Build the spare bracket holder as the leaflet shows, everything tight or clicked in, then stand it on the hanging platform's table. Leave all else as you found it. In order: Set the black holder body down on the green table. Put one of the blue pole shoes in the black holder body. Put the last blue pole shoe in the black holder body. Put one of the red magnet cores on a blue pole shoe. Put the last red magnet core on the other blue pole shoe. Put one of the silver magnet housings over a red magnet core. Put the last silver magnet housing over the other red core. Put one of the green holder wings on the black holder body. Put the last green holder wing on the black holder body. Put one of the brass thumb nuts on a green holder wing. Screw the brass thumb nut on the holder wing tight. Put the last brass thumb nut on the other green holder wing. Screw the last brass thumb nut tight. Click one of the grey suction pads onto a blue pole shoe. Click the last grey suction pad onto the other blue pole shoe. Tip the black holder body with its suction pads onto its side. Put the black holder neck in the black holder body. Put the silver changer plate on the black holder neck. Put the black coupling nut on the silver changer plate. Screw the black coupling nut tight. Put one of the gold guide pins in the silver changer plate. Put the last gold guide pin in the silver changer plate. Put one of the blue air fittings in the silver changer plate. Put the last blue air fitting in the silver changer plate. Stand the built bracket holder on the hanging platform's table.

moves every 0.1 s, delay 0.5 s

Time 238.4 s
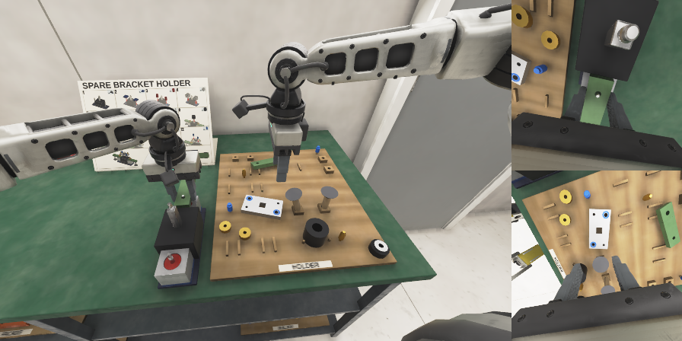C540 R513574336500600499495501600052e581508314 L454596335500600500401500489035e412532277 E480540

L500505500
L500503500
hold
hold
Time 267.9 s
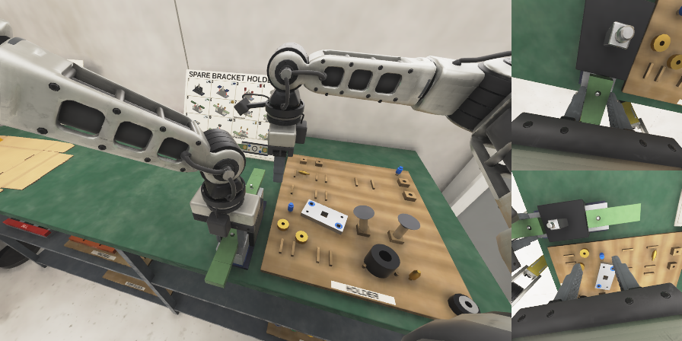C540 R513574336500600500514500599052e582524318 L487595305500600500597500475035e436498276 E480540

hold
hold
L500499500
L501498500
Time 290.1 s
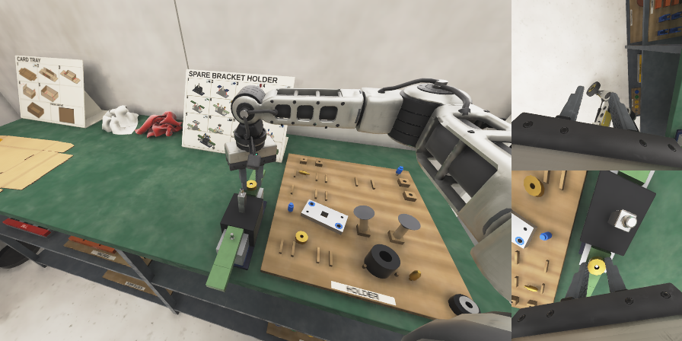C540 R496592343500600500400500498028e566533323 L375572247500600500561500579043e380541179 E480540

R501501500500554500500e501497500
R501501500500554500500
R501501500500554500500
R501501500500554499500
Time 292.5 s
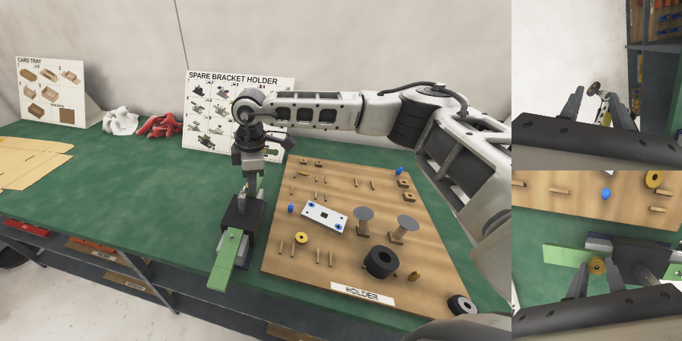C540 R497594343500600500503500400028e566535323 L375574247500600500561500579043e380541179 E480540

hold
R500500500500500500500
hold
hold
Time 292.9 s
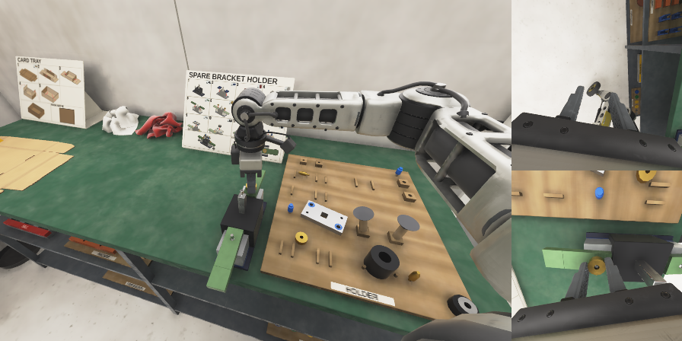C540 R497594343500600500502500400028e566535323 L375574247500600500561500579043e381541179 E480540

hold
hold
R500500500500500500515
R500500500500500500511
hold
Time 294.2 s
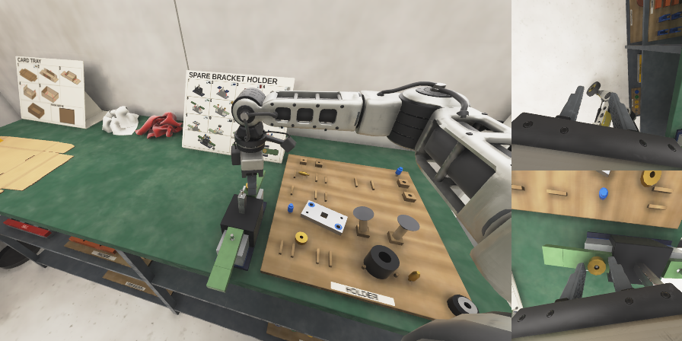C540 R497594343500600500525500403039e566535323 L375573247500600500561500579043e380541179 E480540

R500500500500446500500
R500500500500446500500
R500500500500446500500e500497500
R500500500500446500500
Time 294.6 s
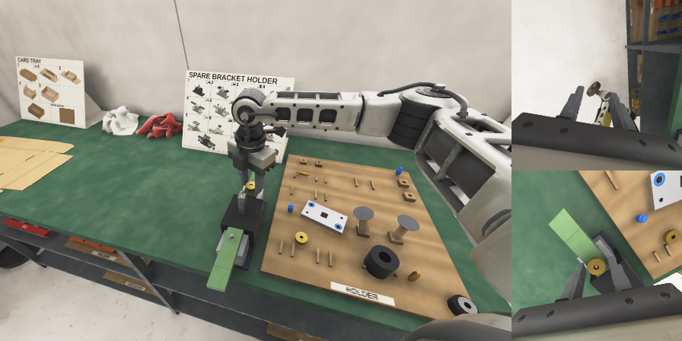C540 R497594343500600500588500452039e566535323 L375573247500600500561500579043e380541179 E480540

R500500500500447500500
R500501500500447500500
R500500500500446500500
R500500500500446500500
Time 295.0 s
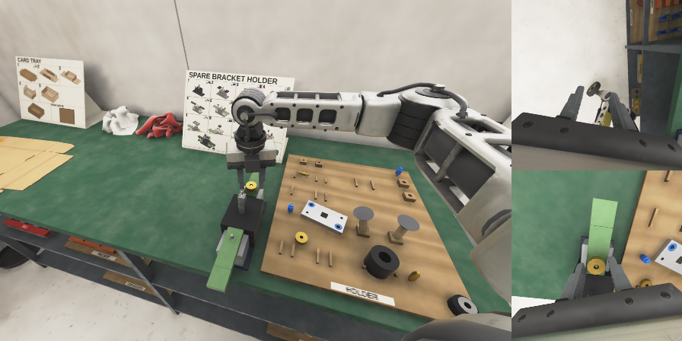C540 R497594343500600500595500532039e566535323 L375574247500600500561500579043e381541179 E480540

R500500500500446500500
R500500500500446500500
R500500500500446500500
R500500500500446500500e501497500
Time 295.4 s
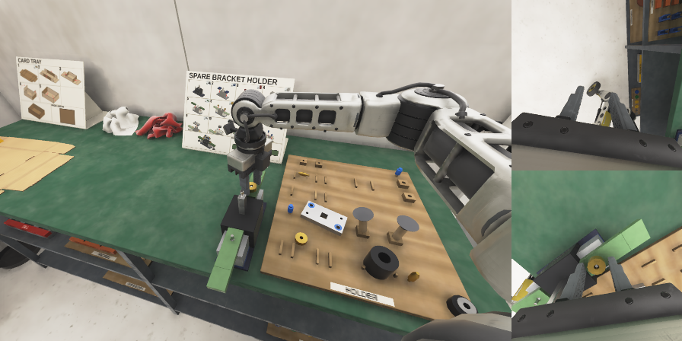C540 R497594343500600500542500591039e566535323 L375574247500600500561500579043e381541179 E480540

R500500500500446500500
R500500500500447500500
R500500500500447500500
R500500500500446500500
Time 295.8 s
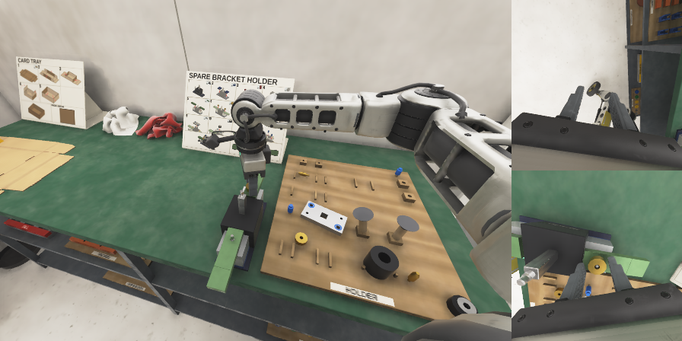C540 R497594343500600500461500592039e566535323 L375574247500600500561500579043e381541179 E480540

R500500500499446500500
R500500500499446500500
R500500500500446500500
R500500500501446500500e498496501
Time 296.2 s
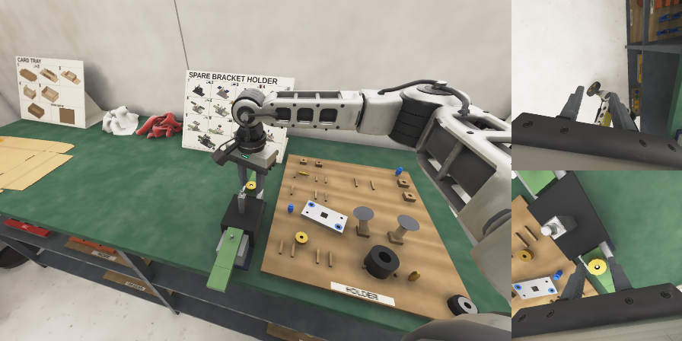C540 R497594343500600501403500525039e566534323 L375573247500600500561500579043e380541179 E480540

R500500500500446500500
R500500500500457500500
R500500500500478500500
hold
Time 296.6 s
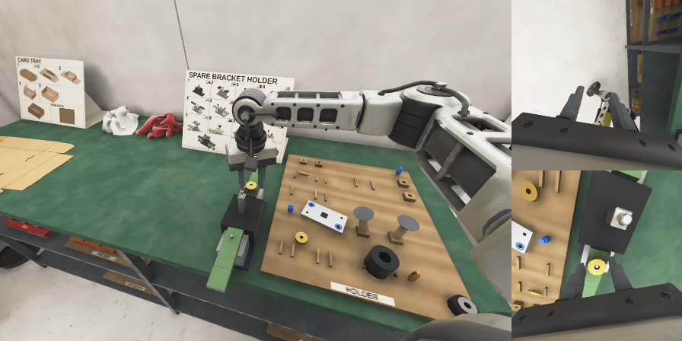C540 R497594343499600500411499455039e566535323 L375573247500600500561500579043e380541179 E480540

hold
R500500500500501500481
hold
R500500500500500500500
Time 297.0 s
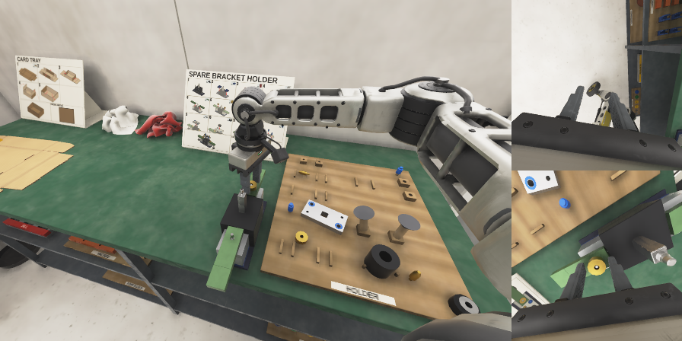C540 R497593343500600500453500412039e566533323 L375573247500600500561500579043e380541179 E480540

hold
R500500500500502500500
R500500500500521500500
R500500500500542500500
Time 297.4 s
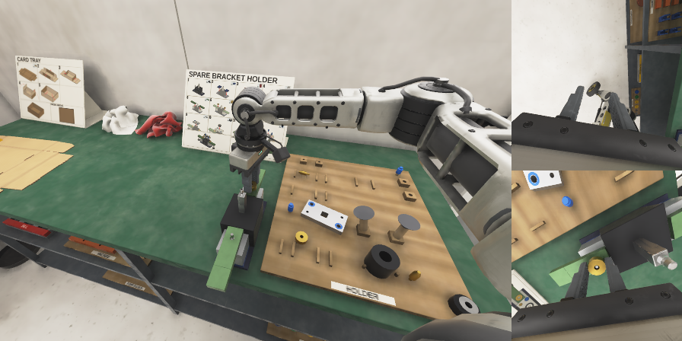C540 R497593343500600500452500412028e566533323 L375573247500600500561500579043e380541179 E480540

R500500500500551500500
R500500500500553500500
R500500500500554500500
R500500500500554500500
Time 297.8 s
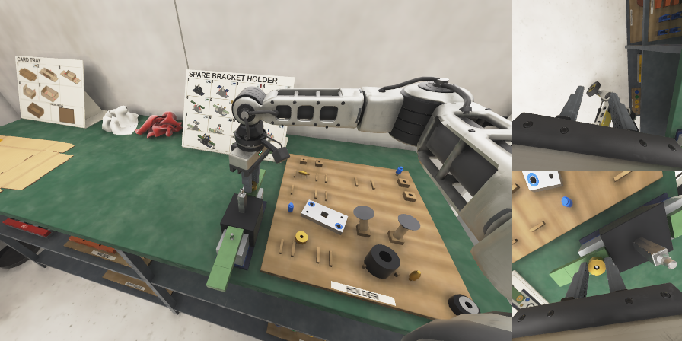C540 R497593343500600500434500425028e566533323 L375573247500600500561500579043e380541179 E480540

R500500500500554500500e500497500
R500500500500554500500
R500500500500554500500
R501500500500554500500
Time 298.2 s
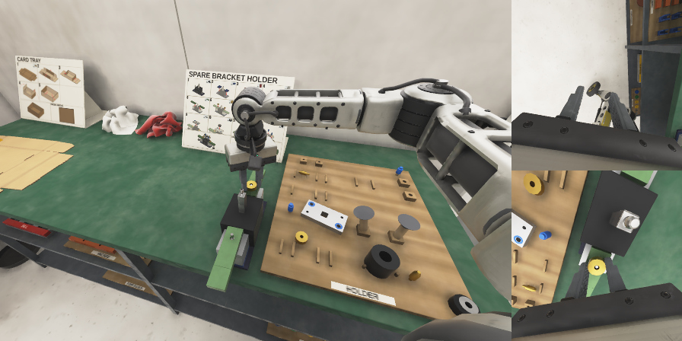C540 R496593343499600500401500486028e566534323 L375573247500600500561500579043e380541179 E480540

R501500500500554500500
R501500500500554500500
R501500500500554500500
R501500500499554500500e501497500
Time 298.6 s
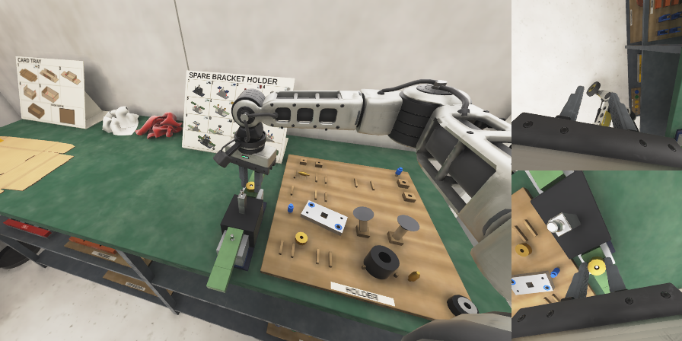C540 R496594343500600500422499563028e566534323 L375574247500600500561500579043e381541179 E480540

R501500500500554500500
R501500500500554500500
R501500499499554500500
R501500499500554499500
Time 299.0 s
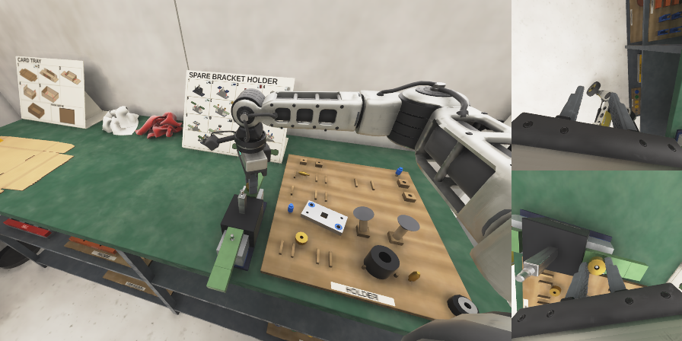C540 R496594343500600501493499600028e566535323 L375574247501600500561500579043e381541179 E480540

R501500499499554500500
R501500499499554500500
R501500499499554500500
R500500499500554500500
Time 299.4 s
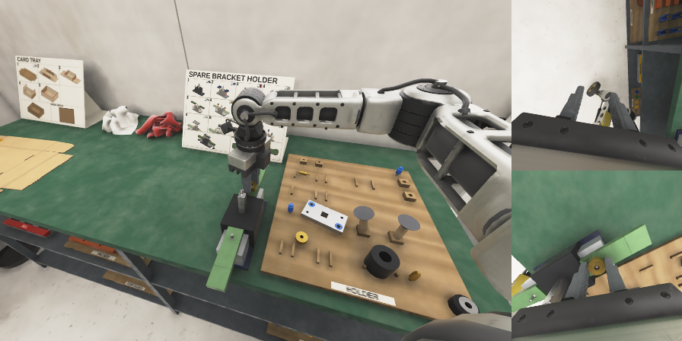C540 R496593343500600500569500573028e566534323 L375573247500600500561500579043e380541179 E480540

R500500499500554500500
R500500499499554500500e500498500
R500500499499554500500
R500500499500554500500
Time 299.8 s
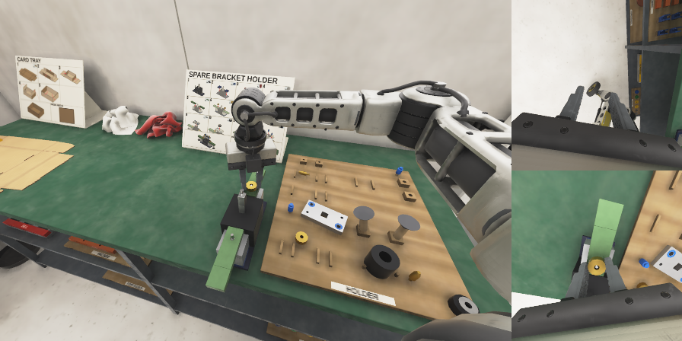C540 R497594343500600500600500499028e566535323 L375573247500600500561500579043e380541179 E480540

R500500499500554500500
R500500499499551500500
R500500499500533500500
R500500500500512500500
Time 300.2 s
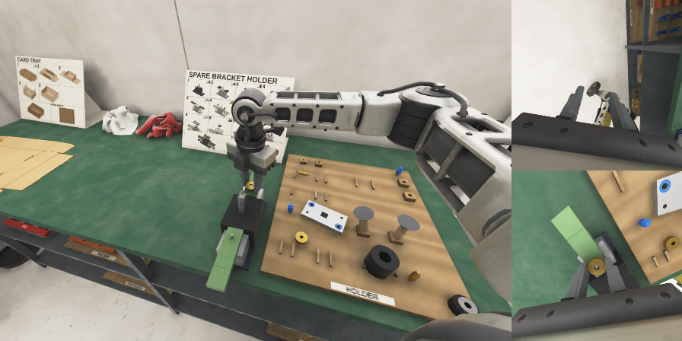C540 R497594343500600500567500426028e566535323 L375574247500600500561500579043e380541179 E480540

R500500500500502500490
hold
hold
hold
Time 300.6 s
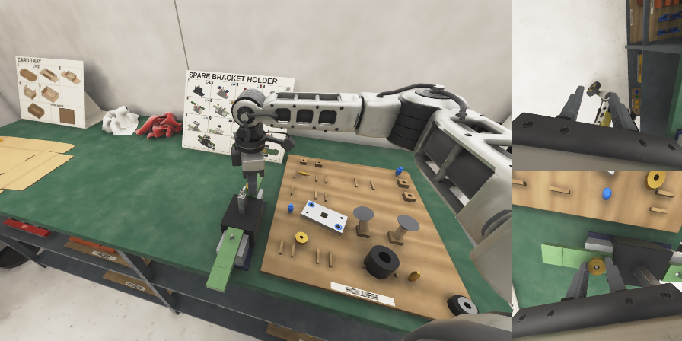C540 R497594343500600500505500400028e566536323 L375574247500600500561500579043e380541179 E480540

hold
hold
hold
hold
R500500500500500500514
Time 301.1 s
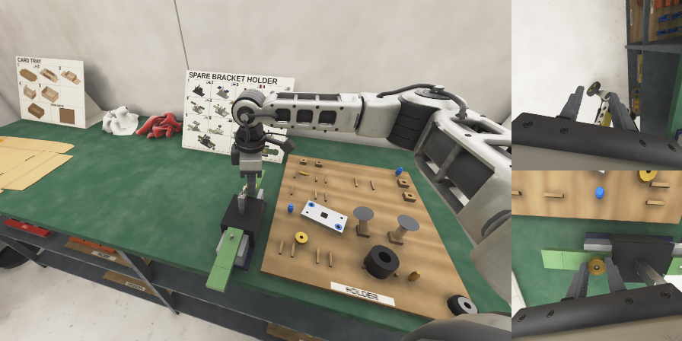C540 R497594343500600500503500400028e566536323 L375574247500600500561500579043e380541179 E480540

R500500500500500500511
hold
R500500500500486500500
R500500500500464500500
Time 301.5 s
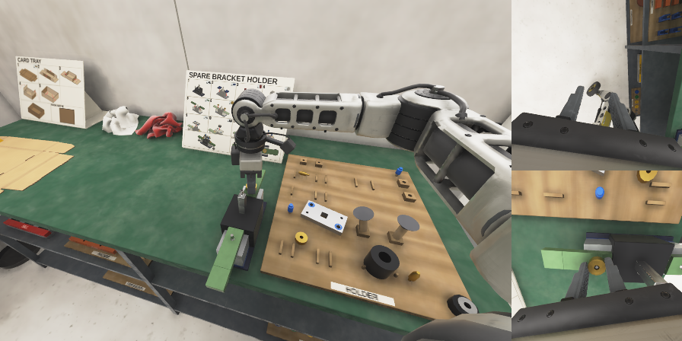C540 R497594343500600500503500400031e566536323 L375574247500600500561500579043e380541179 E480540

R500500500500450500500
R500500500500447500500
R500500500500446500500e500497500
R500500500500446500500
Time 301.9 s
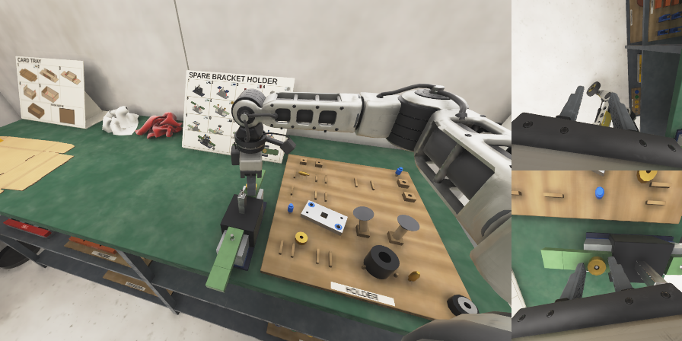C540 R497594343500600500511500401039e566536323 L375574247500600500561500579043e380541179 E480540

R500499500500446500500
R500500500500446500500
R500500500500446500500
R500500500500446500500
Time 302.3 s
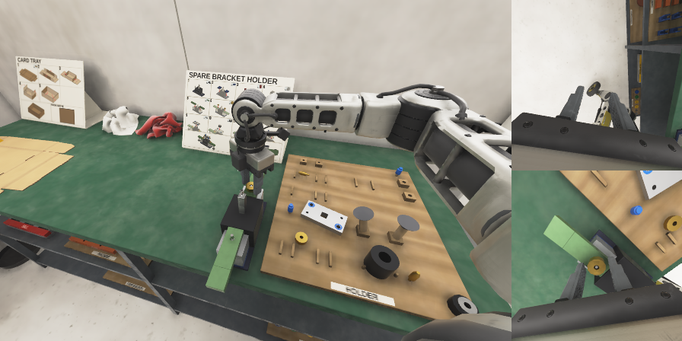C540 R497594343500600500578500438039e566536323 L375574247500600500561500579043e381541179 E480540

R500500500500446500500
R500500500500446500500
R500500500500447500500
R500500500500447500500e501497500
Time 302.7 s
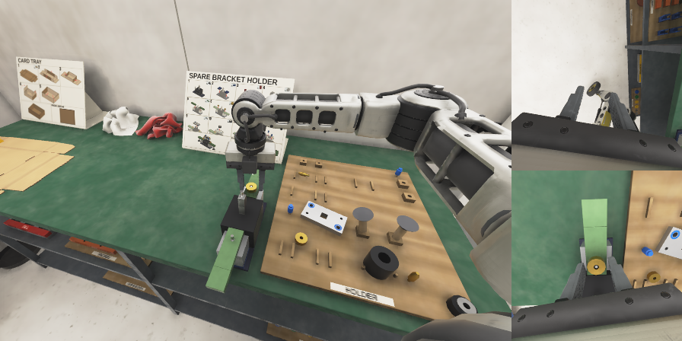C540 R497595343500600500597500525039e566536323 L375574247500600500561500579043e381541179 E480540

R500500500500446500500
R500499500500446500500
R500500500500446500500
R500500500500446500500
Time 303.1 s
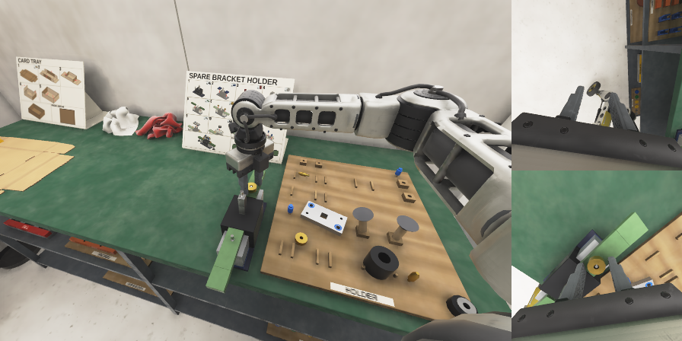C540 R497595343500600500556500583039e566536323 L375574247500600500561500579043e381541179 E480540

R500500500500446500500
R500500500500446500500
R500501500500447500500
R500500500500447500500e501495500
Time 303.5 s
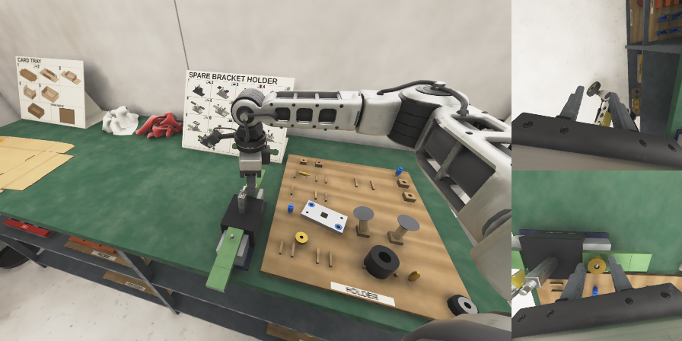C540 R497594343500600501467500595039e566534323 L375573247500600500561500579043e380541179 E480540

R500500500500446500500
R500500500500446500500
R500500500500446500500
R500500500500446500500
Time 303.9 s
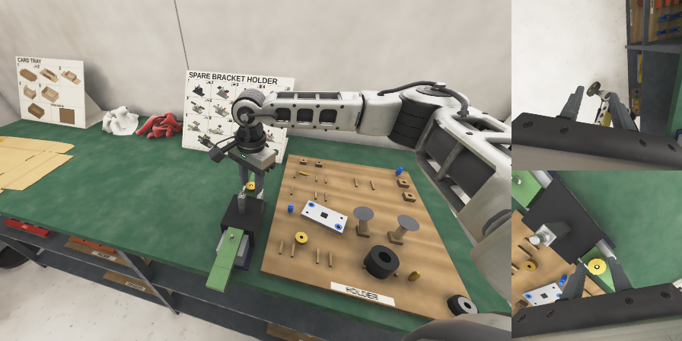C540 R497594343500600501409499541039e566535323 L375574247500600500561500579043e380541179 E480540

R500500500500446499500
R500500500500447499500
R500500500500461500500
R500500500500482500500
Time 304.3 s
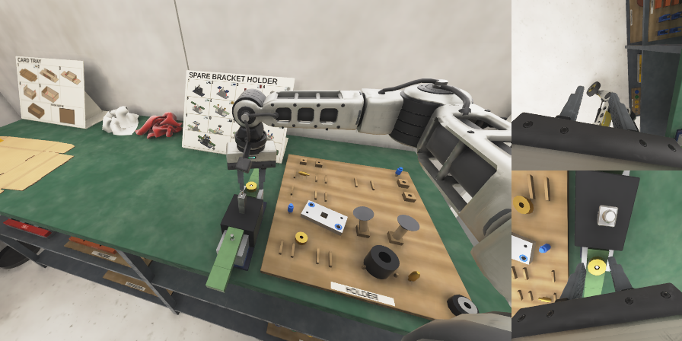C540 R497594343499600500405499470039e566534323 L375574247500600500561500579043e380541179 E480540

hold
hold
R500500500500501500481
hold
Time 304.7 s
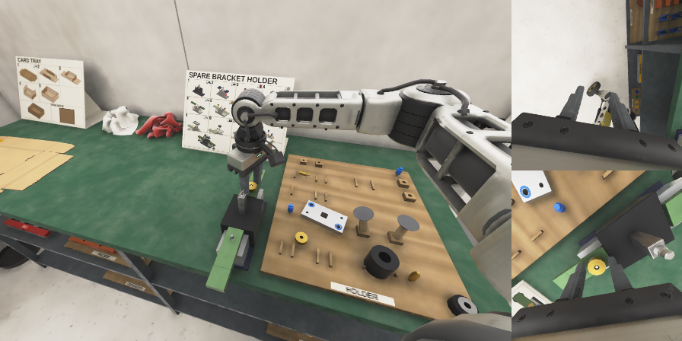C540 R497594343500600500449500414039e566534323 L375574247500600500561500579043e381541179 E480540

R500500500500500500500
hold
hold
R500500500500514500500
